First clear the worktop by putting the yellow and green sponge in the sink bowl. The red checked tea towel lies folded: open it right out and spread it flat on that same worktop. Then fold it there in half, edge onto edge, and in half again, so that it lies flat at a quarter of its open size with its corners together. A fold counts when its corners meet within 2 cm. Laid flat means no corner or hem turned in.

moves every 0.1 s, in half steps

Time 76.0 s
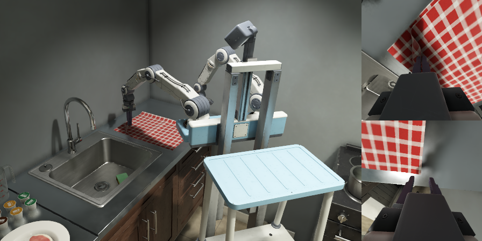C527 R531732701500600500547500588039e562609670 L418736694500600500591500541003e463632652

L555538520
L544524518501500499523
L534508514
L530502512
L520500508500500500500
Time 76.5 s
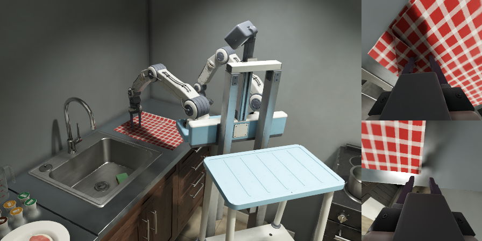C527 R531732701500600500547500588039e562609670 L428742698500600500591500541040e467632656

hold
hold
hold
L499500499500504500490
L496500496500506500480
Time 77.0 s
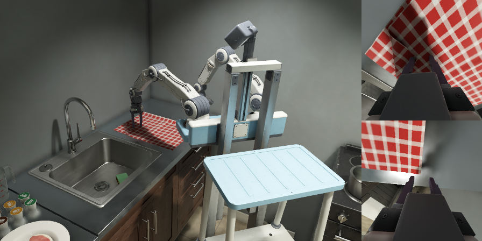C527 R531732701500600500547500588039e562609670 L430742699500600500591500540038e467632656

L494500494500508500500
L493500493500510500490
L493502493500510500500
L493502493500510500490
L491502494500510500500
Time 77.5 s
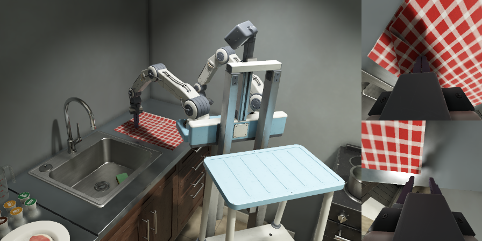C527 R531732701500600500547500588039e562609670 L428742698500600500594500535001e467632655

L491500494500510500500
hold
hold
hold
hold
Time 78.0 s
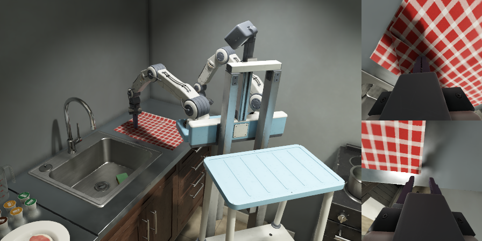C527 R531732701500600500547500588039e562609670 L427742697500600500595500530001e466632655

L486472495499502501500
L470444491
L450426485499504501500
L437426481497504503500
L423442476497504506500
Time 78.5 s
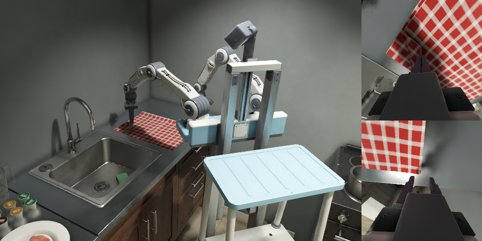C527 R531732701500600500547500588039e562609670 L420732695499600499596501529001e465629652

L413460474497504509500
L406486473497504511500
L406510473496502513500
L415530476495502514500
L428540480496500516500
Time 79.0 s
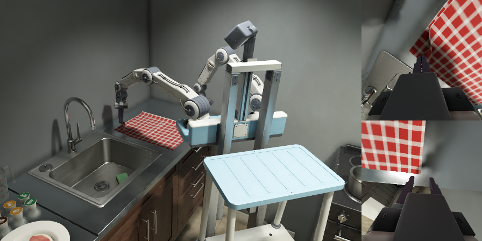C527 R531732701500600500547500588039e562609670 L402731690492600497596509527001e459635649

L442548482497500514500
L455550487499500513500
L470540493497500509500
L484526496
hold
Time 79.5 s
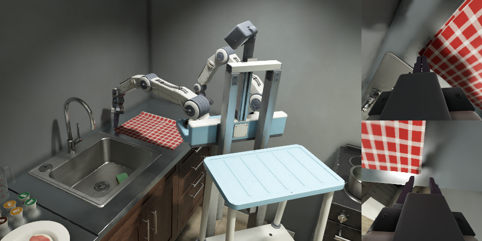C527 R531732701500600500547500588039e562609670 L395739688485599495595515527001e456645649

hold
L500502500
hold
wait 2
L497502500499500507500
L497506500497500514500
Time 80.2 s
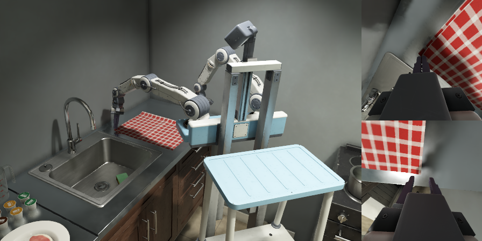C527 R531732701500600500547500588039e562609670 L395739687485599495595516527001e456645649

L497508500496500521500
L499510501495500523500
L499510501495500523500
L496508501495500523510
L494504500496500516509
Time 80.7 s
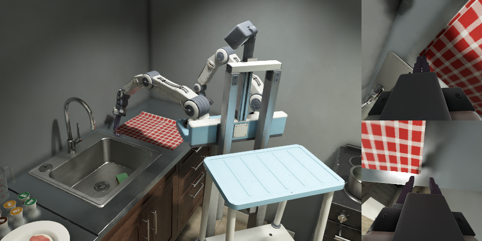C527 R531732701500600500547500588039e562609670 L394741688471595492592530526009e459641651

L492500500499500510511
L489498497
L487496496500500500506
L486498495500500494500
L484500493503500489500
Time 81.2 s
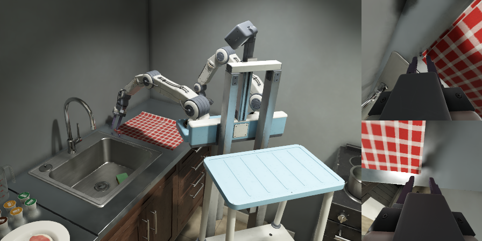C527 R531732701500600500547500588039e562609670 L392741687467594491591534526023e459641652

L483500495504500484500
L483494495505500483511
L489470497
L494448497
L499444501
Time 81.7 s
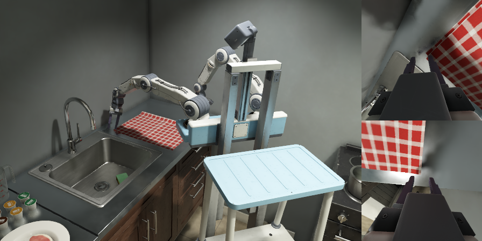C527 R531732701500600500547500588039e562609670 L390738686476597493593525526034e456644649

L500460500
hold
hold
hold
hold
L500498500
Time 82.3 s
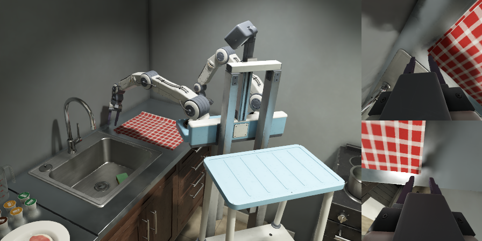C527 R531732701500600500547500588039e562609670 L390733686476597494593525526034e457641648

R500492500e500492500 L500492500e500494500
R500478500e500478500 L500478500e500480500
R500460500e500460500 L500460500e500462500
R500444500e501446499 L500442500e500446500
R501432499e503436497 L500432500e501438499
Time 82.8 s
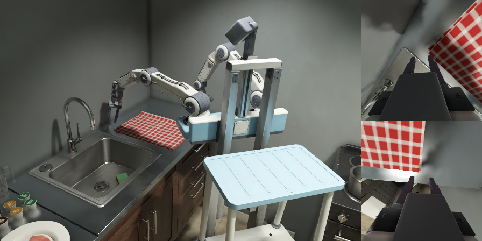C527 R531726701500600500547500588039e562604670 L389726686476597494593525526034e457636648

R501432499e504436496 L500432500e501436499
R500438500e501440499 L500440500e500442500
R500442500e500442500 L500442500e499444499
R499440501e500442500 L500442500e499442499
R500442500e500444500 L501442499e499442499
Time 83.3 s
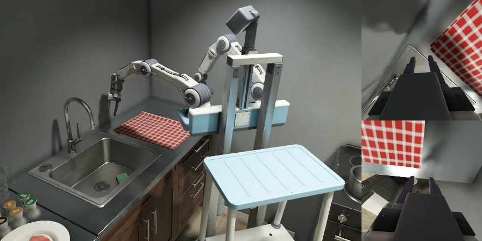C527 R531713701500600500547500588039e562592670 L389714687476597494593525526034e457624648

R500444500e500446500 L501444499e500444500
R500448500e500448500 L500448500e500448500
R500448500e499448501 L500448500e500450500
R500454500e496452504 L500454500e497454500
R500468500e494464506 L500468500e497464500
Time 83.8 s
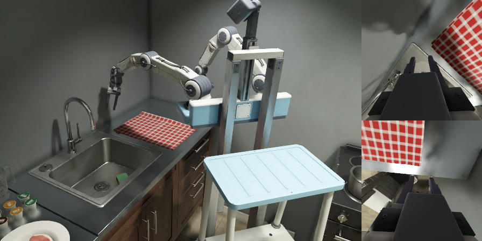C527 R531704701500600500547500588039e562581670 L390705686476597494593525526034e457613648

L500484500
hold
hold
hold
R497514497500480500503 L545514477501510487504
R496530496500460500504 L588530455502522477508
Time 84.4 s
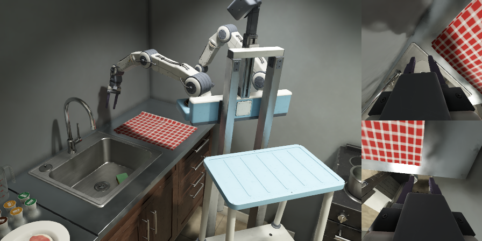C527 R531702701500600500547500588039e561579670 L390703686476597494593525526034e457610648

R491546494500442500500 L632542433504530467500
R490552493500434500500 L650548423504534465500
R490554493500432500500 L659550420504536467500
R490554493500430500500 L660552418502538475500
R489552495500430500500 L660550418501538484500
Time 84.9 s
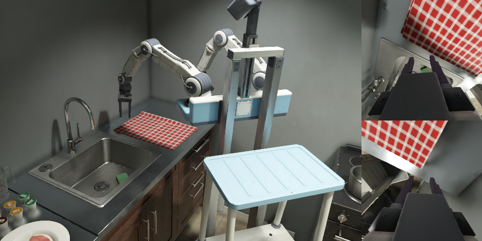C527 R529712700500600500506500600043e557586673 L418713672497600499600504504042e459594643

R490552493500430500500 L660550418500536492500
R490550493500430500500 L660550418501536496500
R490550493500430500500 L660550418500536497500
R490550493500430500500 L660548418499536499500
R490552493500430500500 L659548420499536499500
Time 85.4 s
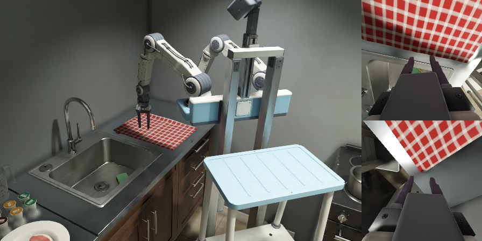C527 R528721699500600500463500593043e553594674 L446722658500600500598500482042e464588644

R490552496500430500500 L659548420499538499500
R491550494500430500500 L657548418500538500500
R490550493500430500500 L657548418500536500500
R490550493500432500500 L653548423500536500500
R491542494501448501500 L616540440500528500500
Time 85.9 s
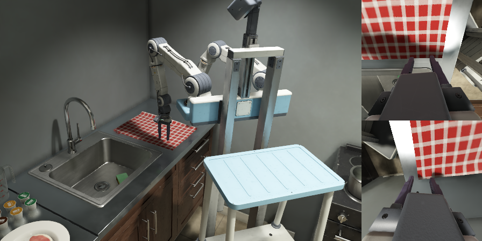C527 R526731697500600500425500566043e550603675 L477732643500600500591500458042e468597655

R494532497500468500500 L569528464
R499518499 L529516484
hold
hold
hold
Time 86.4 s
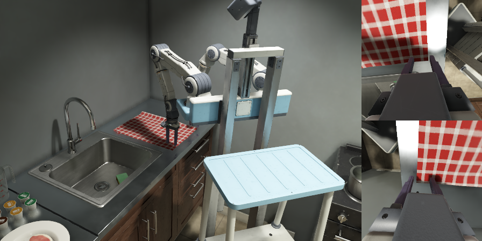C527 R525736697501600500414500551043e549607676 L489736637500600500586500449042e470605660

hold
R497514500501500504500 L499514499501500501503
R496526499504500507500 L499526499504500504500
R496538499504500510500 L499538496504500507500
R496538499504502510500 L500540497504500507500
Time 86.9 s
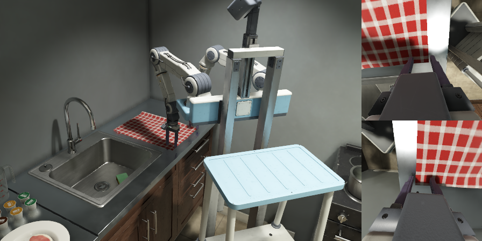C527 R524740697497600502414497551043e548609676 L488740636498600502586503449045e470610661

R497530500504502507500 L500530497503500506500
hold
hold
R499504499
hold
hold
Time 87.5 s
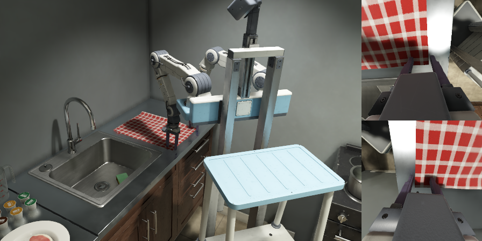C527 R524743697495600503414494551043e548611676 L488743636496600503586505449045e470615662

L500502500501500501500
R499504499500498503500 L500504500503500503500
R497504500500498503493 L499504501504500504493
R496504501 L497504503
R492504503500500503487 L493504504501500501492
R487504507 L490504507
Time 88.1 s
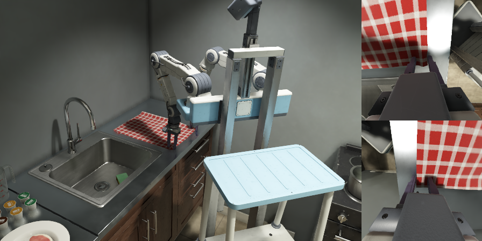C527 R524743697495600503414494551030e548612677 L488743636494600504586507449031e470616662

R485502507501500501490 L487504507501500501490
R487502504 L486502509500500503490
R490502504500500500490 L487502507500500503490
R490504504500500500490 L487504507500500500490
R492504506500500500495 L490504507500500500492
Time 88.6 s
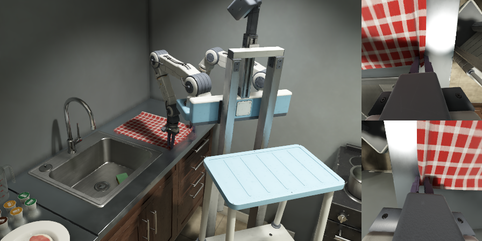C527 R522743698494600503414494551011e548612676 L486743637494600504586508449013e469614662

R490504507 L490504507
R492504506 L489502506
R492504506 L489502506
R493504504 L489504506
hold
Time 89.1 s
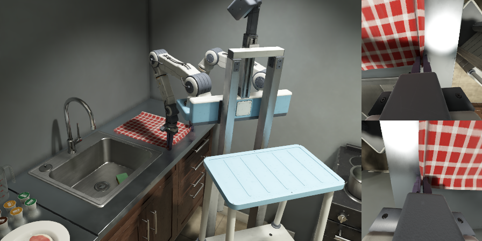C527 R520743699494600503414493551005e547613676 L485743638494600504586507449007e469613661

hold
hold
hold
R499490501497500497500 L499490501497500494500
R500476500496502493500 L500474500491500489500
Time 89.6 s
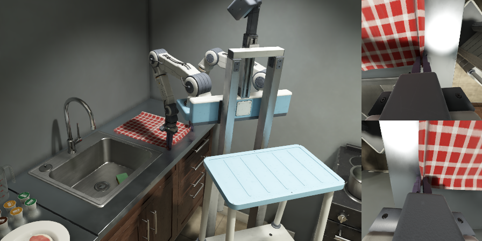C527 R520743699495600503414494551005e547613676 L484743639494600504586507449006e468613661

R504454499494502492500 L504452499486500483500
R507432496496502490495 L508430497481500482495
R511408491 L514408494480500480500
R513388490499500496500 L517388494477500481500
R518374487 L521374493476500479500
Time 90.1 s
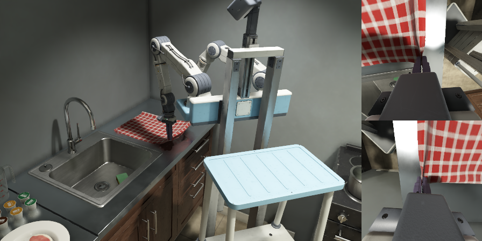C527 R521727698499600500414499551002e549602674 L486727638507599491585489449003e471594656

R518368487 L521366493474500481500
R518370487 L520368491476500482500
R517374488 L518374490479500485500
R515382490 L515380490483500489500
R513388493 L515386493487500493500
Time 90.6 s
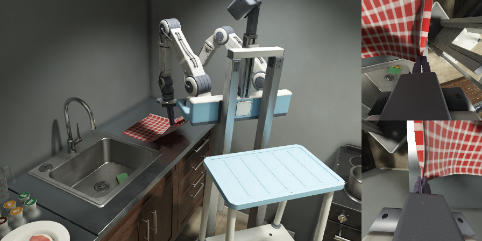C527 R524704696499600500414499551002e557581667 L489704637516596478584475452003e484570645

R511390491 L514390491490500493500
R510392493 L513392493491500494500
R510392493 L513394493491500494500
R510398493 L511398494491500494500
R507422496 L508422497
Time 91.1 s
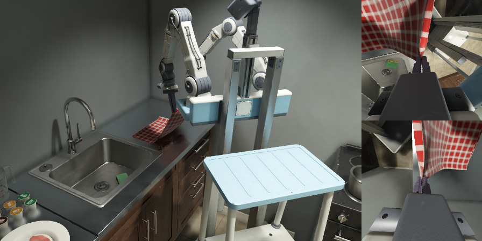C527 R526683694499600500414499551002e566568660 L492683636520594473583469453003e496555630

R506450497 L504450499
hold
hold
hold
hold
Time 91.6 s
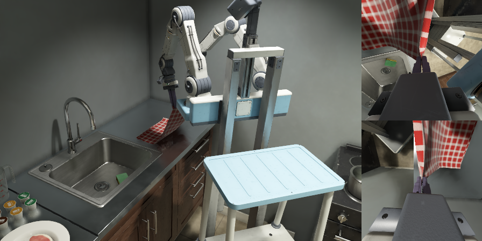C527 R527677694500600500414500551002e568564658 L492676636521593471582467454003e499552626

hold
hold
hold
hold
hold
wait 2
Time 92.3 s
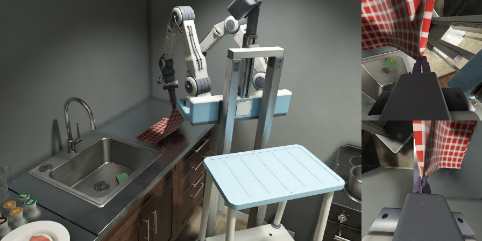C527 R527677694500600500414500551002e568564658 L492677636521593471582467454003e499552626

R500510500e500512500 L501510499e500512500
R500528500e500530500 L501528499e500528500
R500548500e499548501 L501548499e497546503
R500562500e497558503 L500562500e496558507
R500566500e496562504 L500566500e494562509
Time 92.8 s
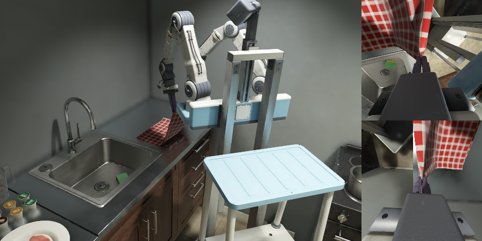C527 R527684694500600500414500551002e568570658 L492684636521593471582467454003e499558626

R500562500e499560501 L500562500e496560504
R500548500e503554497 L500548500e504554493
R500528500e504536496 L500528500e507536490
hold
hold
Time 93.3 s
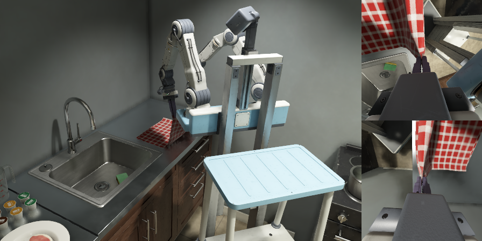C527 R527691694500600500414500551002e568579658 L492691636521593471582467454003e499567626

hold
R500502500
R499502501 L499502501
R473512516 L473512516509500506500
R440526539 L441526535519498510500
R410542558501500501500 L413542549527498515500
R396552567503500503500 L398552557529498517500
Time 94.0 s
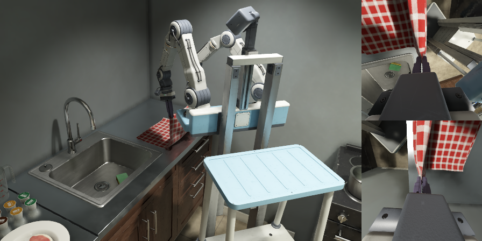C527 R522694697500600500414500551002e563585661 L488694639518595476583472452003e496569627

R395562568506500508500 L395560560527500518500
R395568568507498513500 L398568560521500518500
R399578564509498517500 L400576557519500515500
R402584561510498518500 L405584555516498515500
R409590557513498518500 L410590549514496514500
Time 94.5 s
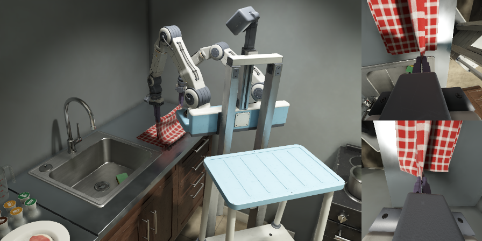C527 R500708711493600504414492551002e552605670 L466708651507599493586490450003e483578634

R412594554513496518500 L417594548513496513500
R419594549512496517500 L424594544510496510500
R424592544512496517500 L430592541509498508500
R431590539510498518500 L437588536
R438586535510500518500 L442584531
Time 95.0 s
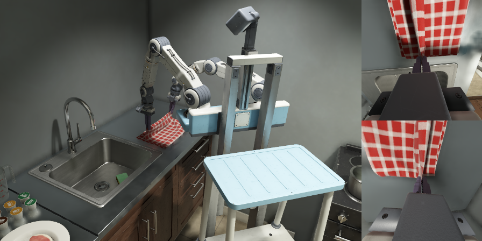C527 R484726721482598511415479548002e545628674 L451726660501600499587499451003e470594642

R455568526 L458566523
R475544515 L475544515
R489522506 L489522506
hold
R499504501501500501500
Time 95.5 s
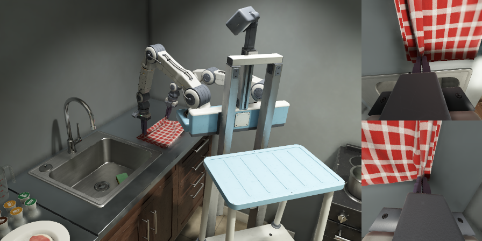C527 R478735724477596514416473547002e544641674 L445735663500600500587500451003e465603645

hold
hold
hold
R522460488497500494500 L522462488499500499500
R543420475494500489500 L542422477496500496500
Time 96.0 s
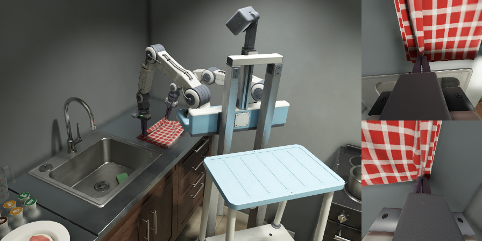C527 R478735724476596514416472547002e544640674 L445735663500600500587500451003e465602645

R562384465491500483500 L560388467493500496500
R573376456490498482500 L569378461491500494500
R583382452488498480500 L577384455490500490500
R593390445488500480500 L586392449489500489500
R600396441488500480500 L595398445487500487500
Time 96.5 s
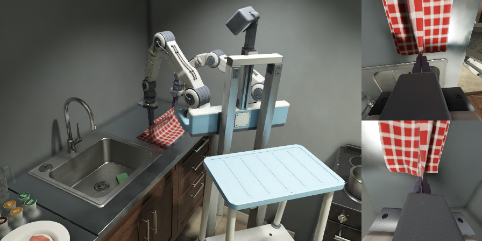C527 R490715717486599509414483548002e549612671 L457715656504600496587494451003e478582637

R605406438488500480500 L602406443483500486500
R612418433490500482500 L611420438479500485500
R618436430491500486500 L615436433476500482500
R618456430493500487500 L616458432474500483500
R614476432494500492500 L611476435474500483500
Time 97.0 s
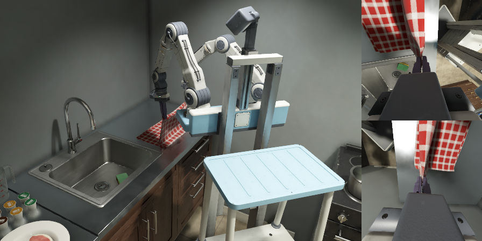C527 R513697703497600502413497549002e560590664 L480697643514597482586479453003e493570629

R598500442 L597500443476500488500
R577520455 L576520456480500492500
R549524472 L548522471
R525516485 L525516485494500497500
L508506494
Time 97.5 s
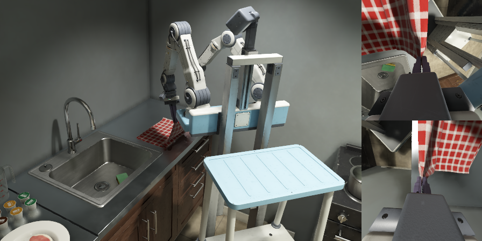C527 R527699695499600500413499549002e566583661 L494699635519594470584469456003e496571632

hold
R500500500499500499500
hold
hold
hold
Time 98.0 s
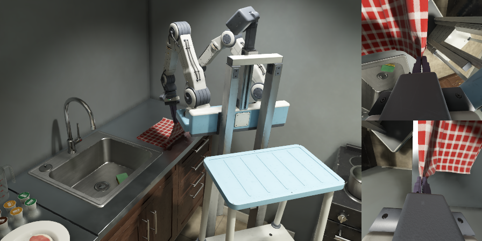C527 R528699695500600500413500549002e566583661 L494699635520593470584468456003e496571632

hold
R514486491 L514484491491500497500
R529470484 L529468484484502496500
R541456478 L541454478480502495500
R545458477 L543456475479502493500
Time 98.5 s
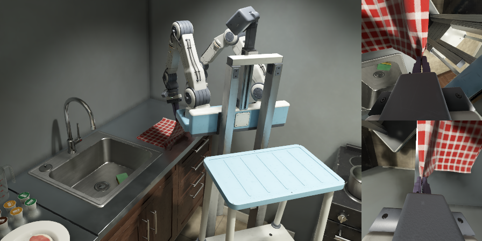C527 R532695693500600500413500549002e569579659 L499695632521591464583464458003e499570631

R536488480 L536486480482502493500
R522522488 L521522487487500496500
R494542503 L493540504503500500500
R469542517 L469542517514498503500
R465526519 L466526517517498503500
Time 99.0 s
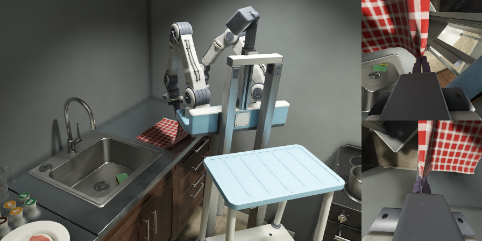C527 R533699692500600500413500549002e569579659 L499698632522590462583462459003e498572635

R478514512 L476514513
hold
hold
hold
hold
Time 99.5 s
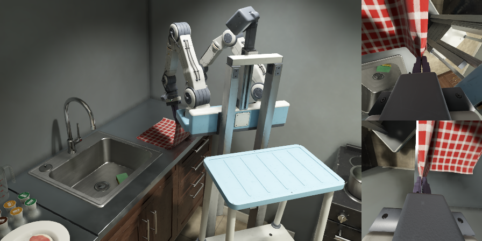C527 R531700693500600500413500549002e567582660 L497700633522591465583464458003e496572635

hold
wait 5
R473516516 L475516515513500504500
R447534532 L447534529524498510500
R424550544501502501500 L424550541533498515500
R416558549503502503500 L416558547533498518500
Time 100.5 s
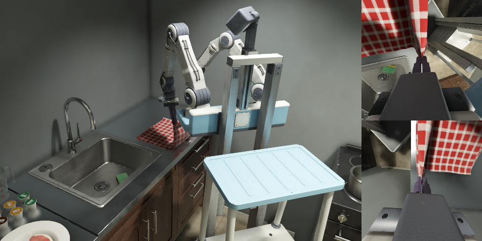C527 R525704697500600500413500549002e563587663 L491704636519595474585471455003e493574635

R416560549506500506500 L414560548530500518500
R417564551504500507500 L414564548526500517500
R419570549507500510500 L417568548521500515500
R423574548507500513500 L421574544519500515500
R426578545509500514500 L424578544517500514500
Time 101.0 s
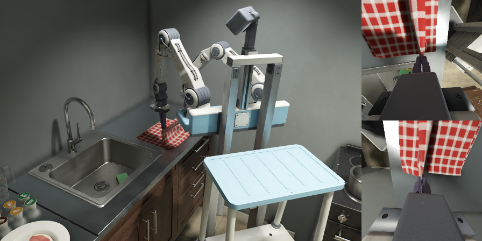C527 R509716706496600503413495549002e553603670 L475716646509599490587488452003e481582639

R427580544509500514500 L426580542517500514500
R427580544510500515500 L426578542513500513500
R427576544510500515500 L427574541510500510500
R428564542510500515500 L428564539507500507500
R430550541509500514500 L433550538506500506500
